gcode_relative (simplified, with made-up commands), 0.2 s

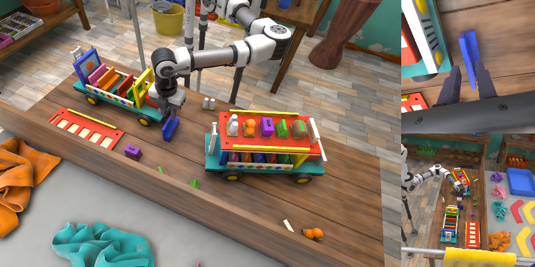R 725 -22 98, 0 0 -100, 4 100 0, 24. Base. Camera 1186 201 721, -56 -12 -82, -30 95 6

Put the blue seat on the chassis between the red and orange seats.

G91 G1 X3.5 Y-0.8 Z-18.4
